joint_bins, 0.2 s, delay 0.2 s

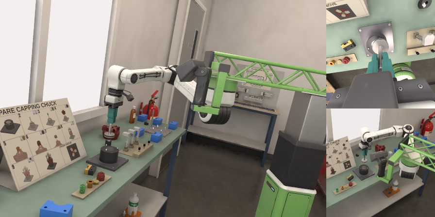R joints 67 105 -87 121 104 -85 74, 781 -108 204, 0 0 -100, -34 -94 0, 11. Torso joints 400. Base. Camera 626 1175 564, -6 -98 -20, -98 3 17

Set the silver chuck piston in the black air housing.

127 124 123 130 122 130 131 1 128 128 128 128
